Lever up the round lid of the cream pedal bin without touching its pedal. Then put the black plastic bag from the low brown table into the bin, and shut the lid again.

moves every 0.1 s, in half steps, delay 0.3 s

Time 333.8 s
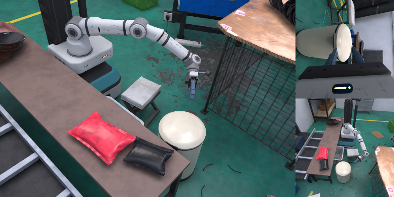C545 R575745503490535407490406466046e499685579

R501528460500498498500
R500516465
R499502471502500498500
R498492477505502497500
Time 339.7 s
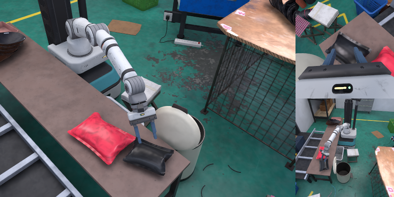C545 R510718408526577442404513474056e449663523

hold
R501518494
R504538488
R507560483
R509562483
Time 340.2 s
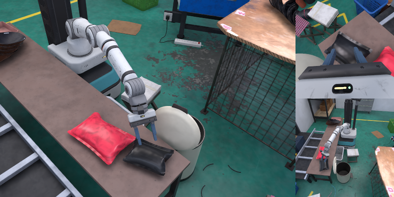C545 R510719408526577442404512474056e449664522

R507564485
R504556488
R503546492
R503538494
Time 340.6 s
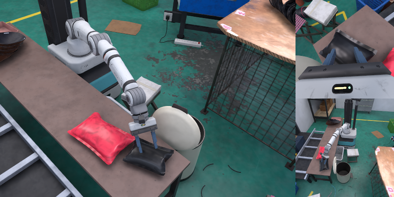C545 R512731405526578442404512474056e451674519

R503522496
hold
R500510502502500500490
R498512502502500500490
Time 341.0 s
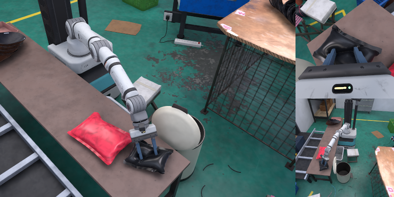C545 R512739403526577442404513474056e452682518

R498512502502500500490
R500512502502500500490
R500512502504500501490
R500512502504500501490
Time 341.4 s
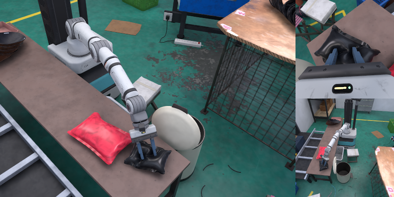C545 R512739403526577441404513474046e452683518

R500514502502500500490
R500514502502500502490
R500514502502500502490
R499516504504500501490
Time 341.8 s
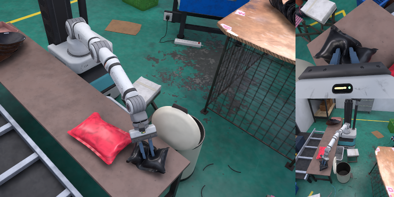C545 R512739403527577442404513474026e452683517

R499516504504500501491
R498520502504500501494
R500520502504500503494
hold
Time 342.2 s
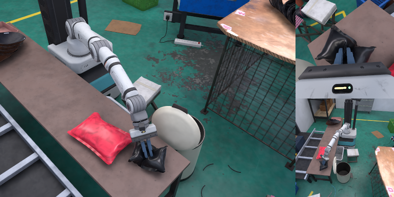C545 R512738403527576441404513474011e452682518

hold
hold
R498522502502500500490
hold
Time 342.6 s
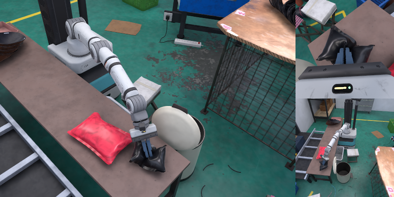C545 R512738403526577441404513474005e452683518

hold
hold
hold
hold
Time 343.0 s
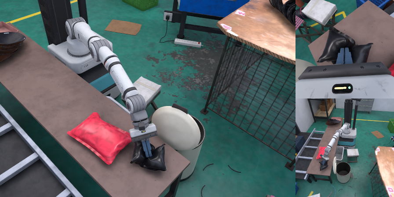C545 R512738403527576441404513474002e452682518

R497502506
R496476510
R494448511
R496428510
R497426508
R497442508
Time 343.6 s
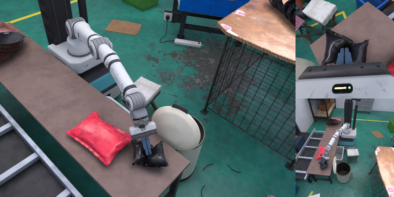C545 R512734404526577442404513474002e451679518

R497472504
hold
R500500500
hold
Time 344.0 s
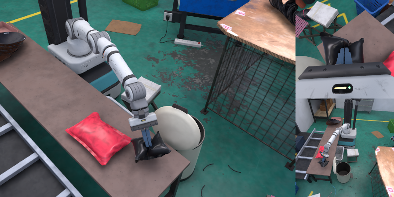C545 R511721405526577442404513474002e450672520

hold
hold
hold
hold
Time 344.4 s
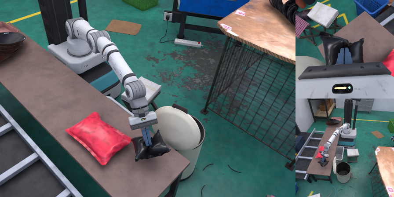C545 R511721405526577442404513474002e450671520

hold
hold
hold
hold
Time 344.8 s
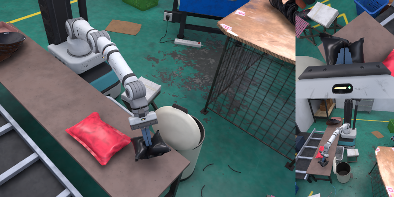C545 R511721405526577442404513474002e450671520

R505478507
R512452514498500500500
R518420525496500499500
R523406530496500499500
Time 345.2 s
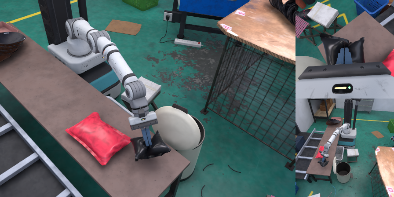C545 R511721405526577442404513474002e450671520

R524394536496500497500
R526394539496500497500
R529394543494498497500
R531396548494498497500
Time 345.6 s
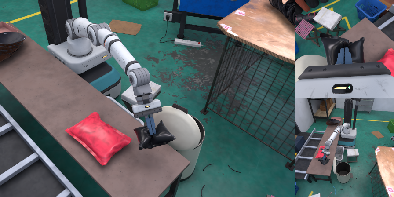C545 R515704410526576440404513474001e451663524

R532402554496496497500
R536408563496496499500
R543422572498496500500
R550432581498494500500
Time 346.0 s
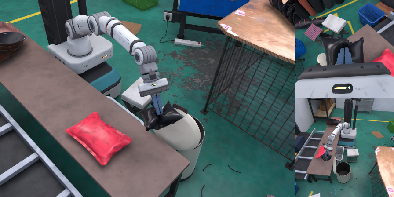C545 R521683419529573438405514472001e452652531

R554456588502492502500
R558476593501490504500
R561504595503490505500
R562524593505488505500
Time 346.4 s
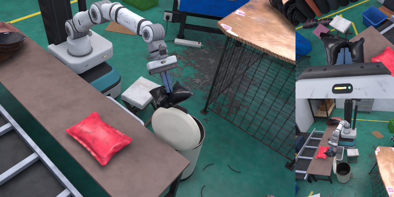C545 R530668434531572438406513469002e454642540

R561552583505488507500
R555572572505486507500
R547590558507486507500
R540600543507488507500
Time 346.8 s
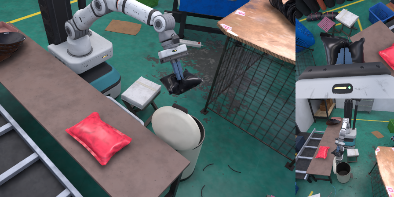C545 R543670453533574442408511462002e457635550

R534610530505488507500
R529610519505488507500
R523612510505488507500
R518614503503488507500
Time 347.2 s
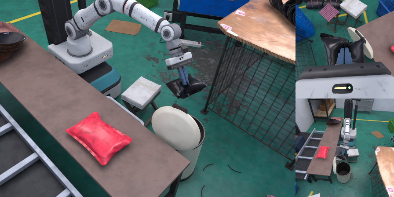C545 R553688463534578448411508454002e461636554

R513616496503488505500
R510616491503490505500
R506616487503490505500
R508612487501490504500
